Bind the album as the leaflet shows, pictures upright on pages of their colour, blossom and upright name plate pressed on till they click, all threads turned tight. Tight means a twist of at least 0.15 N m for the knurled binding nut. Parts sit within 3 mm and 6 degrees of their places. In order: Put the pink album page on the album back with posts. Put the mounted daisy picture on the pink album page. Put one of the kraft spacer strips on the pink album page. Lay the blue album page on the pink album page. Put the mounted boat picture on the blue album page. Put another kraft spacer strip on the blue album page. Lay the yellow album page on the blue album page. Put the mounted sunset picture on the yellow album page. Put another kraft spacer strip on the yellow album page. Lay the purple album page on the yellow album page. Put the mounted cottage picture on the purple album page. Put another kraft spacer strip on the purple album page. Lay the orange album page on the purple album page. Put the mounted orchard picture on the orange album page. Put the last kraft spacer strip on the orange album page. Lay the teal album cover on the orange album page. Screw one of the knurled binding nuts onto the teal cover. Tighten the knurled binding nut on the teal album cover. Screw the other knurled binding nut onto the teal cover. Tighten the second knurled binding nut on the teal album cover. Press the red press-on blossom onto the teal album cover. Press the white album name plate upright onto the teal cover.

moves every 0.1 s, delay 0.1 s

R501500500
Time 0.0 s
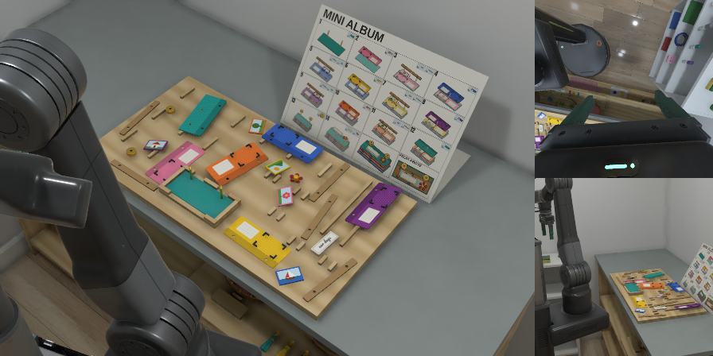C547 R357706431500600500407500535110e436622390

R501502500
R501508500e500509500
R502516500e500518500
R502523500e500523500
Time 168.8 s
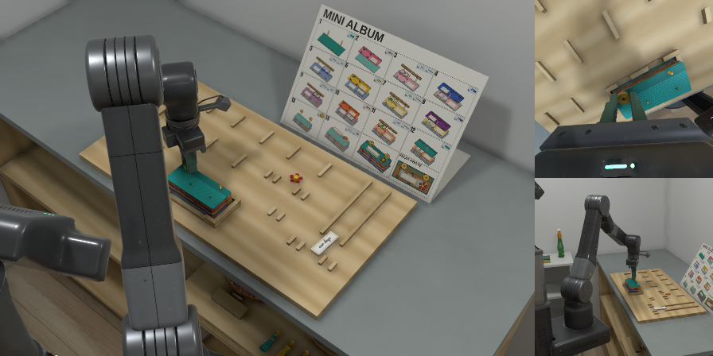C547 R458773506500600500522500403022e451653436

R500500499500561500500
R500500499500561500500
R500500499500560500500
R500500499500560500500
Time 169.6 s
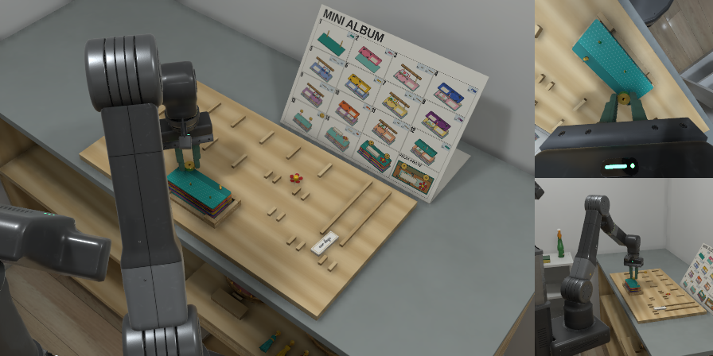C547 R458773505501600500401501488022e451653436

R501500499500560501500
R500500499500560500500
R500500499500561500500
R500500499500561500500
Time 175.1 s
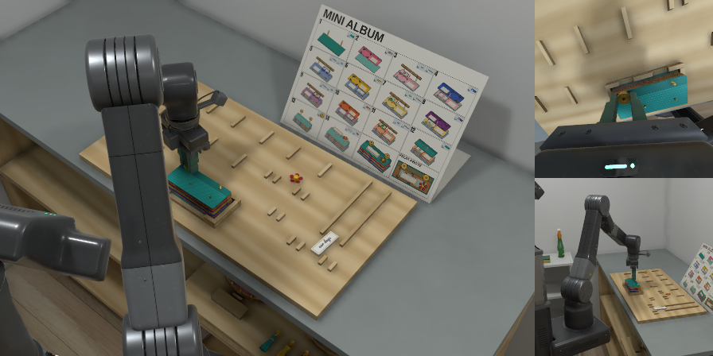C547 R458773506500600501543501410022e451653436

R501500499500561500500
R500500499500560500500
R500500499500560500500
R500500499500561501500
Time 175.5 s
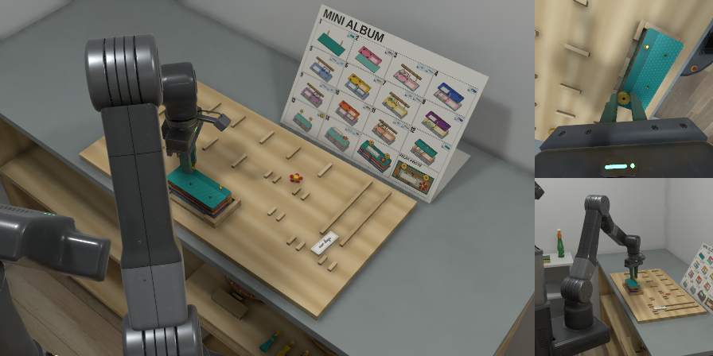C547 R458773506501600500457501410022e451653436

R500500499500561501500
R500500499500560500500
R500500499500560500500
R500500499500560500500
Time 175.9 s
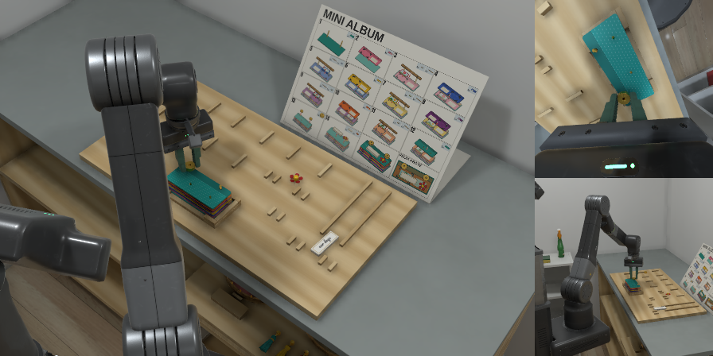C547 R458773506501600500403501478022e451653436

R500500499500561500500
R500500499500561501500
R500500499500560501500
R500500499500560500500
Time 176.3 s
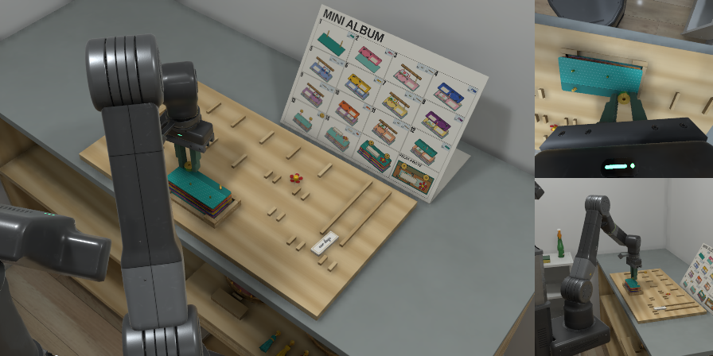C547 R458774506500600499415500553022e451654437

R500500499500561500500
R500500499500561500500
R500500499500560500500
R500500499500560500500
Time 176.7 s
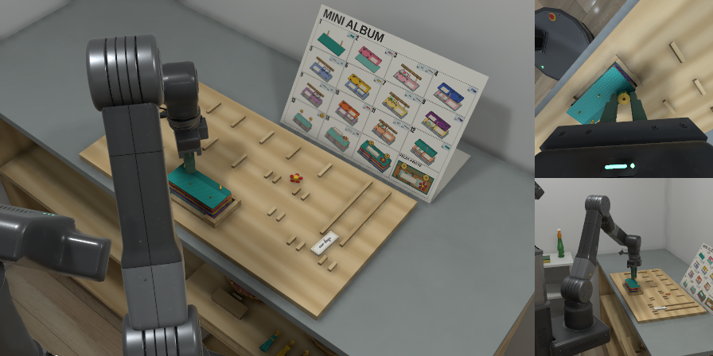C547 R458774506500600499500501600022e451654437

R500500499500560500500
R500500499500561500500
R500500499500561500500
R500500499500556500510
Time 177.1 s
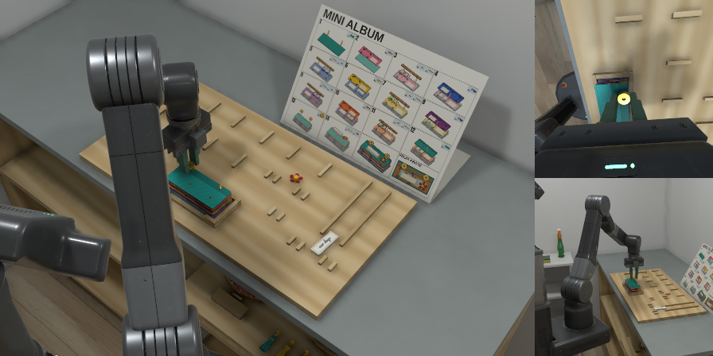C547 R458774506499600500578501563022e451653437

R500500499500535500509
R500500499500513500500
hold
R500500499500496500500
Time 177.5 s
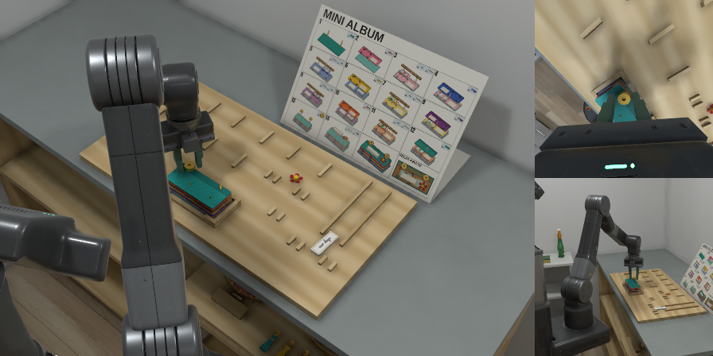C547 R458774506499600500594501535031e451653436

R501499499501475500500
R501499499501453500500
R501499499500442500500
R500499499500440500500
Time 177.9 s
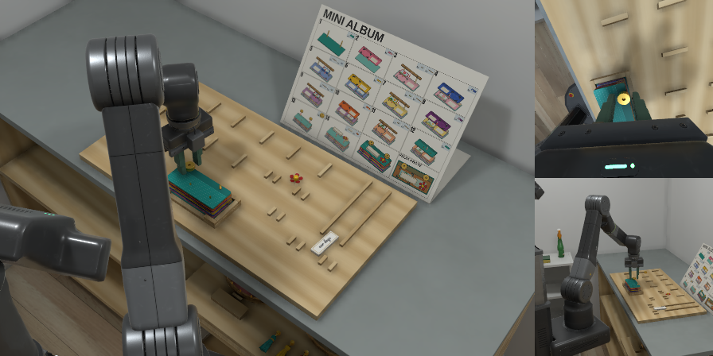C547 R458774506499600500559500581031e451654437

R500499499500439500500
R500499499500439500500
R500499499500440500500
R500499499500440500500
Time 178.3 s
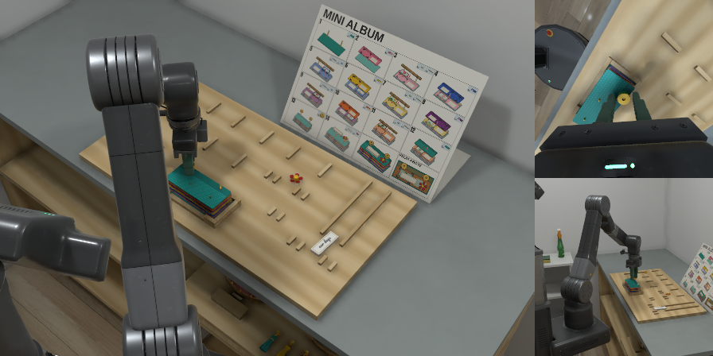C547 R458774506500600500485500599031e451654437

R501499499500440500500
R501500499500440500500
R500500499500440500500
R500499499500439500500
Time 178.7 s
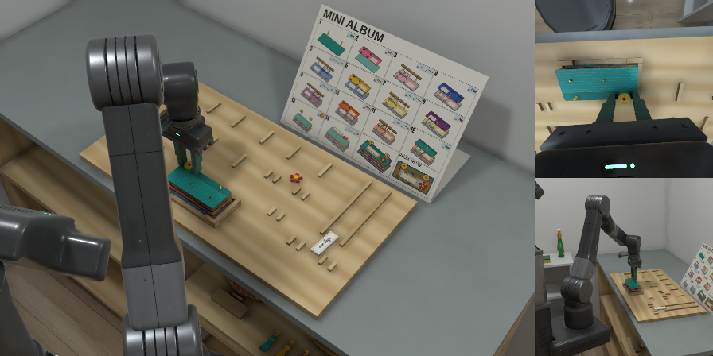C547 R458774506500600499414500550031e451654437

R500499499500439500500
R500499499501440500500
R500499499501440500500
R500499498500440500500
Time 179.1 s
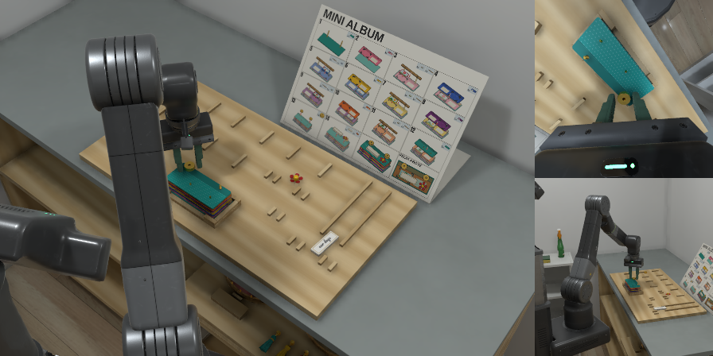C547 R458774506500600500411500454031e451653436

R500499498500440500500
R501499499500440500500
R501499499500439500500
R500499499500439500500
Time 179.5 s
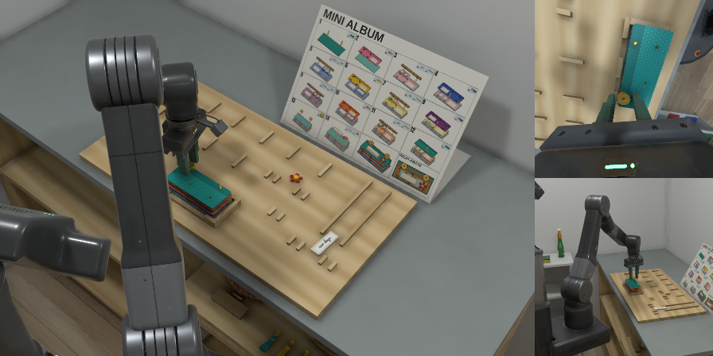C547 R458774506500600500481500402031e451653436

R500499499501440500500
R500499499501440500500
R500499499500440500500
R500499499500440500500
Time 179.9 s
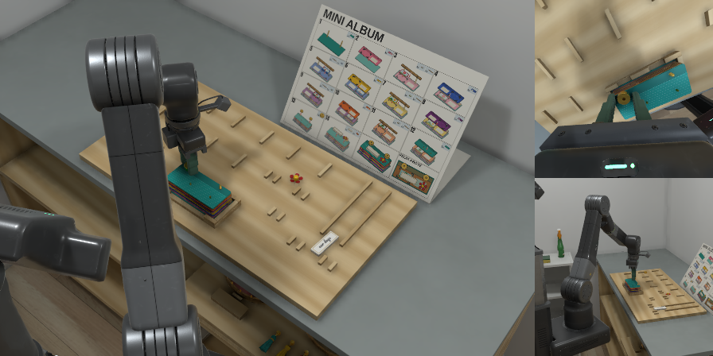C547 R457774506500600500564500423031e451653436

R501499499501440500500
R501499499501443500487
R500499499500464500500
R500499499500487500500
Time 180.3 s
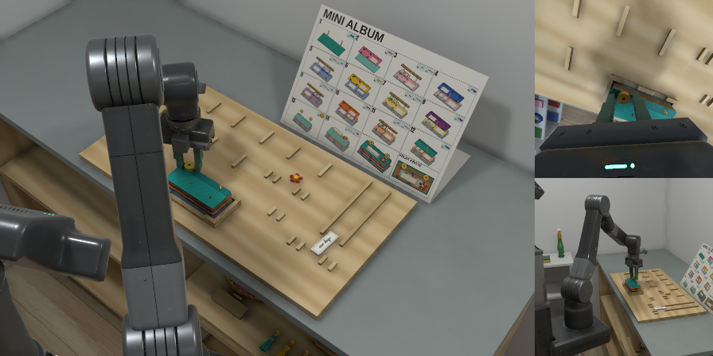C547 R458773506499600500599501488031e451653436

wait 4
R500500499500500500495
hold
hold
R500500499500525500500
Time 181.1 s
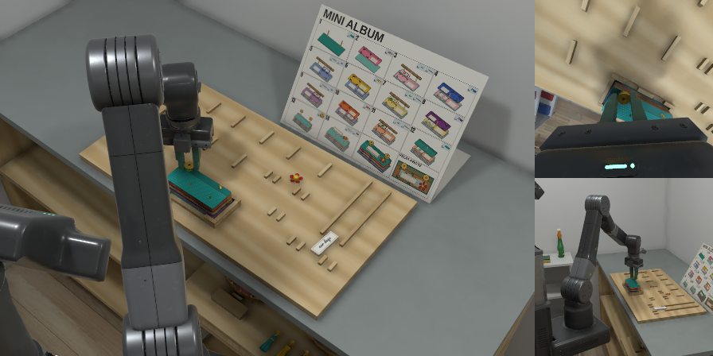C547 R458773506499600500599501489022e451653436

R500500499500550500500
R500500499500559500500
R500500499500560500500
R500500499500560500500
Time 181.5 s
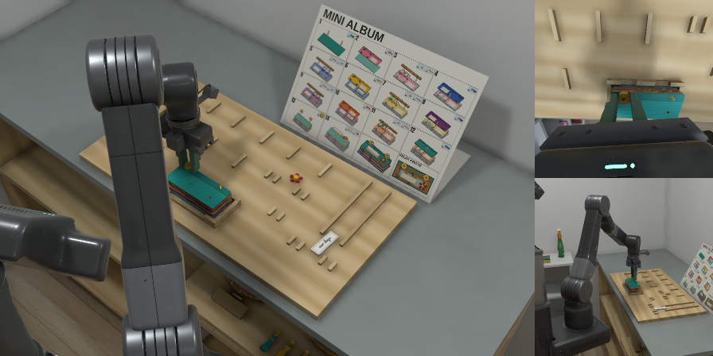C547 R458773506500600501570500429022e451653436

R500500499500560500500
R500500499500560500500
R500500499500561500500
R500500499500561500500
